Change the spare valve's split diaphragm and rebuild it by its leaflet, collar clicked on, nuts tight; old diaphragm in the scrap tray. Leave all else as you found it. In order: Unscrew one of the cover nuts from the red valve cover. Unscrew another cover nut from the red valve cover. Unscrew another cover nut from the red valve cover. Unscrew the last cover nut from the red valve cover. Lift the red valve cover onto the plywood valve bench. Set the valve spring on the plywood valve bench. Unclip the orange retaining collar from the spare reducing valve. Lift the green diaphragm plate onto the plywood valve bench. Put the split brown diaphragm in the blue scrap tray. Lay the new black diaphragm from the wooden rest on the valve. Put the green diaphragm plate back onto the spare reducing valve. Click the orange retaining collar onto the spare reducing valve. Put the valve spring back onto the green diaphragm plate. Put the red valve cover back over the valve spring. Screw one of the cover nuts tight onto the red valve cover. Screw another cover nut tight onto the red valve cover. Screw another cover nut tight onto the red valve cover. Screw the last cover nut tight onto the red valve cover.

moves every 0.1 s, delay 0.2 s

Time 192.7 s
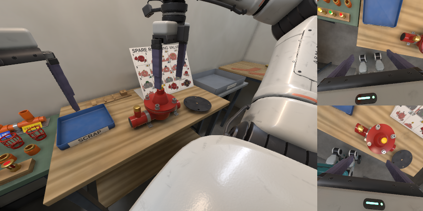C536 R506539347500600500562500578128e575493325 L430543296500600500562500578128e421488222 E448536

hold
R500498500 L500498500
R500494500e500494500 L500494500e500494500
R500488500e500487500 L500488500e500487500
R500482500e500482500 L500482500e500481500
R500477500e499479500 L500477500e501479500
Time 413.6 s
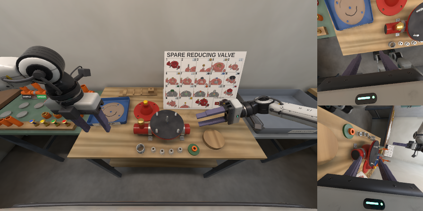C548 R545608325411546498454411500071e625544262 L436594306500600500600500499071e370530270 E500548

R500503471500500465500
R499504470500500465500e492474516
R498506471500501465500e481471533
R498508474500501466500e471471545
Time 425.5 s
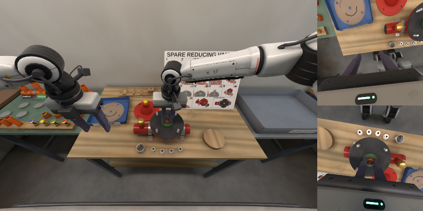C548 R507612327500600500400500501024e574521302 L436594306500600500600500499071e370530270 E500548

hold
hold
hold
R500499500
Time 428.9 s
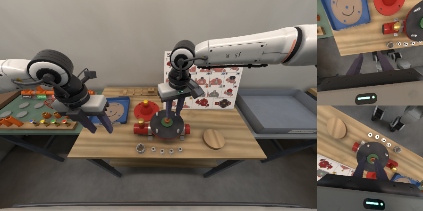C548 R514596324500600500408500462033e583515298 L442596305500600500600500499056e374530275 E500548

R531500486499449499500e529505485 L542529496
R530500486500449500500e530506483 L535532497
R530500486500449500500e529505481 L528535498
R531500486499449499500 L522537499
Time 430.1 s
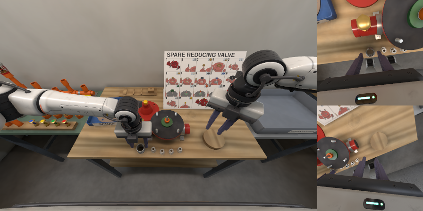C548 R553596306500600501589500454033e620523271 L473626302500600500600500499056e400545297 E500548

R509500496500483500500
R504500498
hold
hold
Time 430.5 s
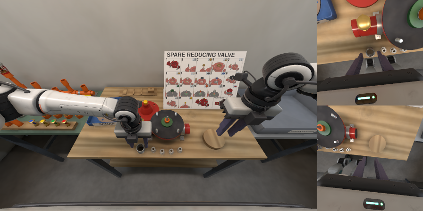C548 R561596302499600500600501496033e625526263 L473626302500600500600500499056e399545297 E500548

hold
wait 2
R500501501
hold
hold
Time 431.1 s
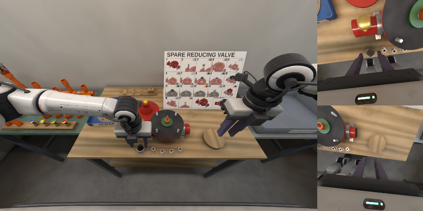C548 R561596302500600500600500499033e625526262 L473626302500600500600500499056e400545297 E500548

R499500500500499500500
hold
R500500500 L500501500
L500505500
L500511500
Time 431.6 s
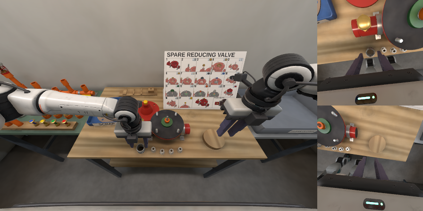C548 R561596302500600500600500500033e625526263 L473626302500600500600500499056e399545297 E500548

L500519500
L500523500
L500521499
L501514500
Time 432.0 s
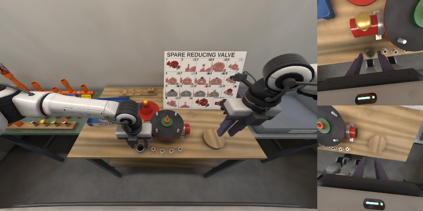C548 R561596302500600500600500500033e625526263 L473631302500600500600500500056e400547296 E500548

L501507500
hold
hold
hold
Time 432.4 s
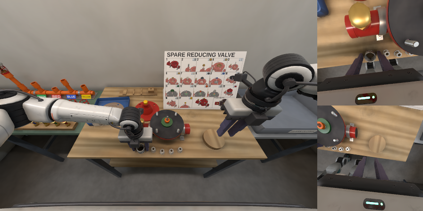C548 R561596302500600500600500500033e625526263 L473637302500600500600500499056e401551296 E500548

L499500500500500500479
hold
L500500500
hold
hold
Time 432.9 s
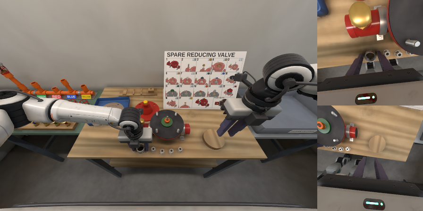C548 R561596302500600500600500500033e625526263 L473638302500600500600500499050e401551296 E500548

hold
L500496500
L500489500e500490502
L500477500
L500464500
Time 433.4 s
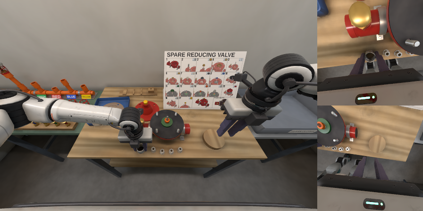C548 R561596302500600500600500500033e625526263 L473637302500600500600500499040e401550296 E500548

L500454500
L500449500
L502449502
L505452504
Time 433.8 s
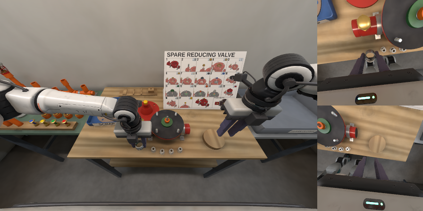C548 R561596302500600500600500500033e625526263 L473623302500600500600500499040e399542297 E500548

L512459508
L520469515
L529479523
L536488528
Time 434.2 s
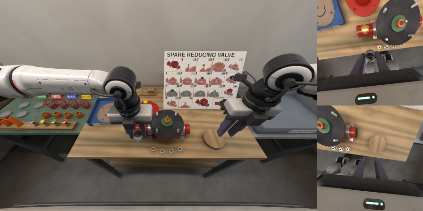C548 R561596302500600500600500500033e625526263 L476602304500600500600500499040e401532298 E500548

L540493531
L541495532
L538498530
L533502527
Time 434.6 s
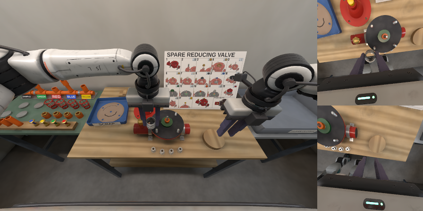C548 R561596302500600500600500500033e625526263 L490595315500600499600500499040e417529303 E500548

L525509520
L515518512
L506523506
L501523502
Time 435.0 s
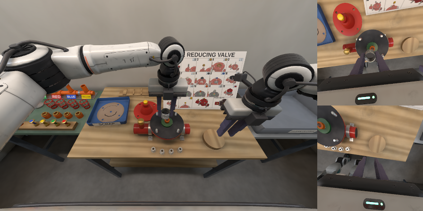C548 R561596302500600500600500500033e625526263 L505596326500600499600500499040e433530306 E500548

L500521501
L500518500
L500513500
L500508500
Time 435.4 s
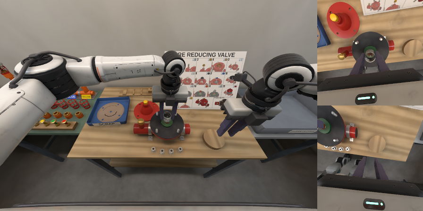C548 R561596302500600500600500500033e625526263 L506606328500600500600500499040e435535306 E500548

L499504500
hold
hold
hold
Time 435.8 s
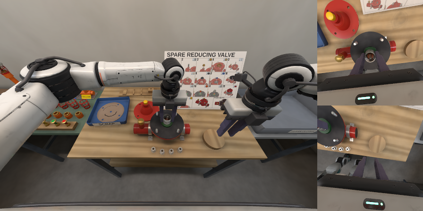C548 R561596302500600500600500500033e625526263 L506610328500600500600500499040e435537306 E500548

L500500500500500500515
hold
hold
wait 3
L500496500
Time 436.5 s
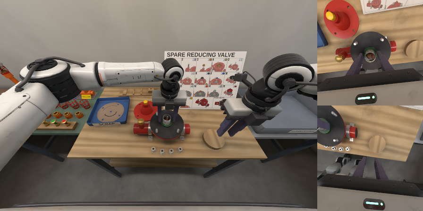C548 R561596302500600500600500500033e625526263 L506610328500600500600500499055e434537306 E500548

L500489500
L498480504
L493473509
L485476519
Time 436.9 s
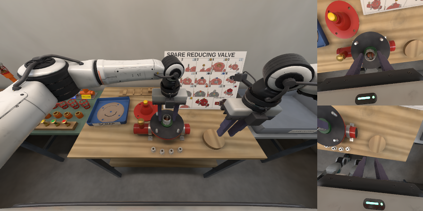C548 R561596302500600500600500500033e625526262 L506608328500600500600500499055e434536306 E500548

L477486530
L471495538
L468500542
L468503542
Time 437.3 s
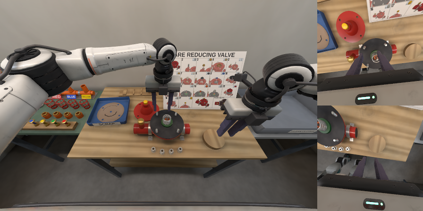C548 R561596302500600500600500500033e625526263 L499598338500600500600500499055e431531306 E500548

L468504541
L470506539
L472511536
L478519529
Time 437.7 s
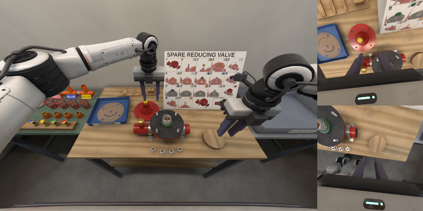C548 R561596302500600500600500500033e625526263 L485599356500600499600500499055e429532306 E500548

L485527520
L492528512
L497521506
L500512502
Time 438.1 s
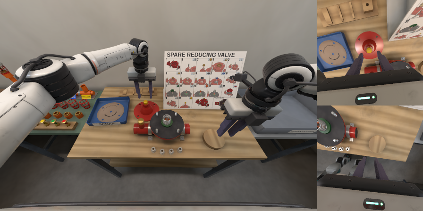C548 R561596302500600500600500500033e625526263 L477607366501600499600499499055e433537306 E500548

L500505500
hold
hold
hold
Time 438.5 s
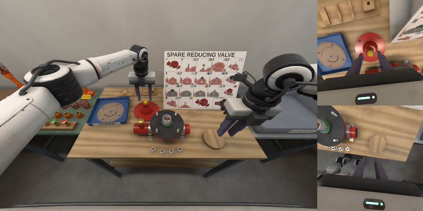C548 R561596302500600500600500500033e625526263 L476613368500600500600500499055e434540306 E500548

L501503500
L500508500
L500515500
L500519500
L501521499
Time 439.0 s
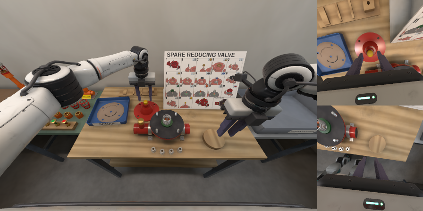C548 R561596302500600500600500500033e625526263 L476615368500600500600500499055e434541306 E500548

L500521500
L500516500
L500510500
L500504500
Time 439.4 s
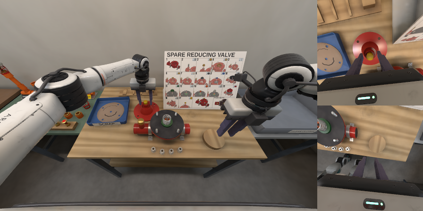C548 R561596302500600500600500500033e625526263 L476623367500600500600500499055e435545305 E500548

hold
hold
L500500500500500500460
L500500500500500500460
L500500500500500500460
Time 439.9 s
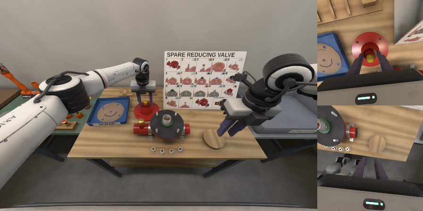C548 R561596302500600500600500500033e625526263 L476626368500600500600500499055e436546305 E500548

L500500500500500500460
L500500500500500500490
L500500500500500500490
L500500500500500500490
L500498500
L500495500
L500487500
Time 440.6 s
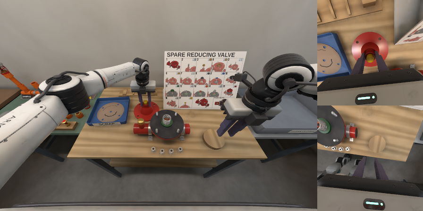C548 R561596302500600500600500500033e625526263 L476626368500600500600500499038e436546305 E500548

L499478500
L500464501
L501450502
L501447500
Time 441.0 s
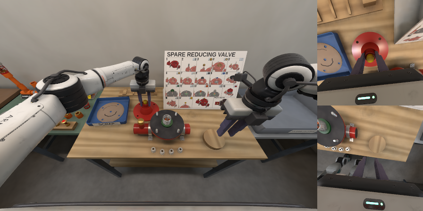C548 R561596302500600500600500500033e625526262 L475624367500600499600500499038e435545305 E500548

L500450500
L501453499
L502453499
L505455495
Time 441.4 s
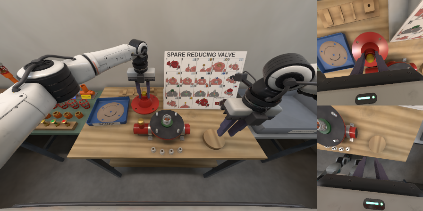C548 R561596302500600500600500500033e625526262 L476606367500600499600500499038e433536306 E500548

L509459489
L514467482
L518474475
L523482468
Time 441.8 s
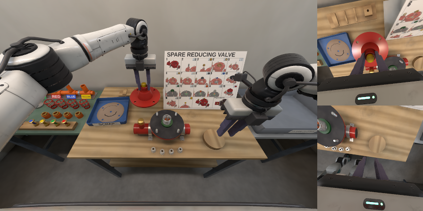C548 R561596302500600500600500500033e625526262 L477592366500600499600500499038e432528305 E500548

L526487465
L528490464e500493499
L528491464e503492499
L529491463e505494499
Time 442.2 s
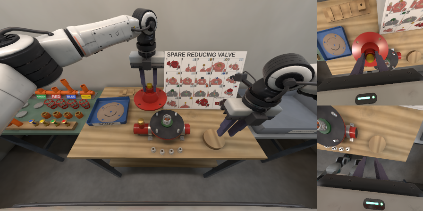C548 R561596302500600500600500500033e625526262 L487584353500600500600500499038e429525305 E500548

L528491463e509496500
L525494467e510496500
L521499472e509498500
L515505480e506501500
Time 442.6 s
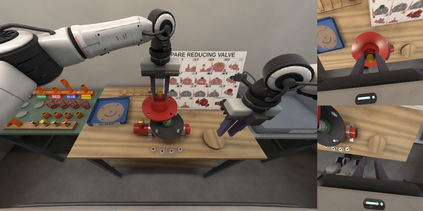C548 R561597302500600500600500500033e625526262 L499583337500600500600500500038e431523305 E500548

L510510487e506505501
L504513494e502508501
L501513497e500508501
L499509499e501504501
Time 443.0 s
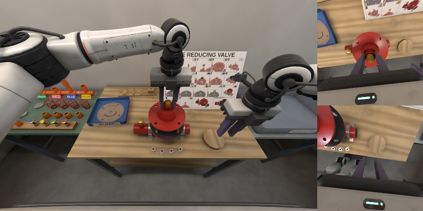C548 R561597302500600500600500500033e625526262 L506587328500600500600500499038e434525305 E500548

L500503499e500501500
Le501499500
hold
L500493500
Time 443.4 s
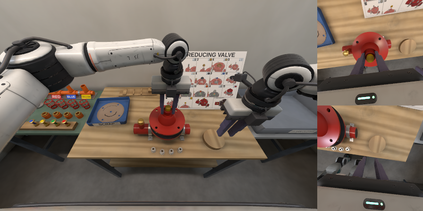C548 R561597302500600500600500500033e625526262 L506594327500600500600500499038e434528305 E500548

hold
hold
L500495499
L500496498
L500498498
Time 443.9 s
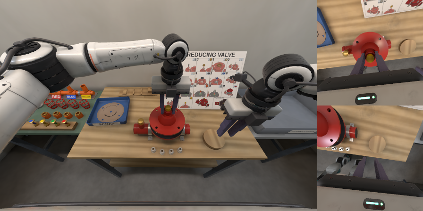C548 R561596302500600500600500500033e625526262 L506594328500600500600500499038e435528305 E500548

L500500499
L500502499
L500503499
L500503499
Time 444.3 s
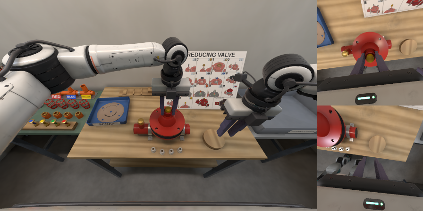C548 R561596302500600500600500500033e625526262 L506597327500600500600500499038e434529305 E500548

L500503499
L500502499
L500500499
L500498499
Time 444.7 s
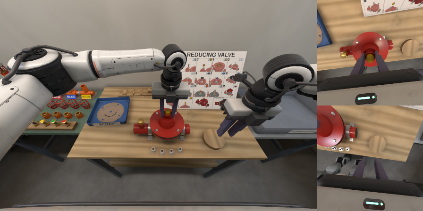C548 R561596302500600500600500500033e625526262 L506601327500600500600500499038e434531306 E500548

hold
L500498499
hold
hold
L500494500
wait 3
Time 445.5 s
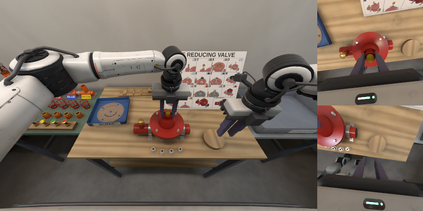C548 R561597302500600500600500500033e625526262 L507601327500600500600500499038e434532306 E500548

L500494499
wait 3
R500500499500500500497 L500499499500500500517
hold
hold
R500500500
L499501500
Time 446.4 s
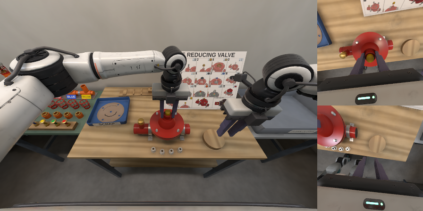C548 R561597302500600500600500500033e625526263 L507601328500600500600500499050e435532306 E500548

L499496500
L498487500
L495474499
L489466496
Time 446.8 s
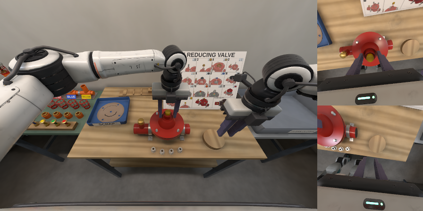C548 R561597302500600500600500500030e625526263 L507600328500600500600500499055e435531306 E500548

L478469491
L467476487
R498501500 L458484485
R493503500 L453490482
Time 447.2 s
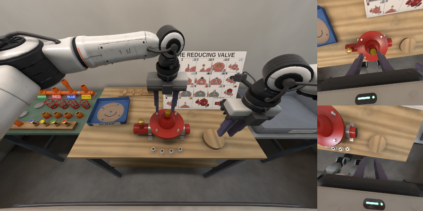C548 R561597302500600500600500500030e625526263 L501588326500600500600500499055e429525305 E500548

R482510498 L451492481
R471517497 L449492480
R461524497 L449492480
R454528496 L449492481
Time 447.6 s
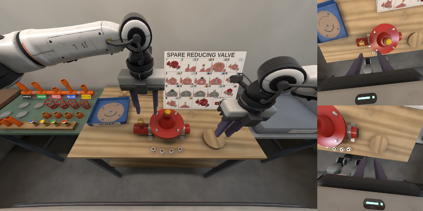C548 R558599302500600500600500500030e623526266 L482582318501600501600499499055e409523300 E500548

R454530496e464506541 L450493481e456499470
R458530497 L451493481e459499467
R464530499 L450492480e460502463
R471531501 L450492481e463504460
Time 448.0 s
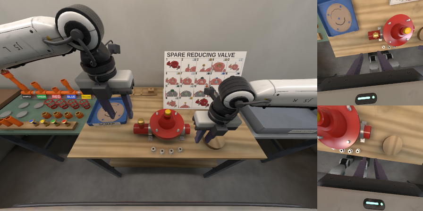C548 R542609300500600500600500500030e611528283 L463579311501600501600499499055e388523289 E500548

R478531503 L452492482
R485530504 L457493484
R490522504 L468495487
R495514502 L480497492
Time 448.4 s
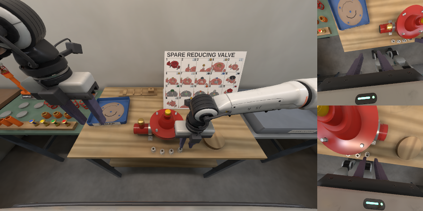C548 R526624300501600500600499500030e598535294 L439575302501600500600499499055e372525271 E500548

R498507501 L491498497
hold
L500500500
hold
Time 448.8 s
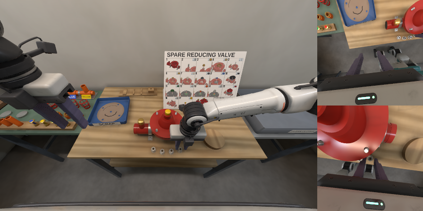C548 R523631302500600500600500500030e594539296 L429574298500600500600500499055e366527262 E500548

R500500500
R500503500
R501508500
R501513500
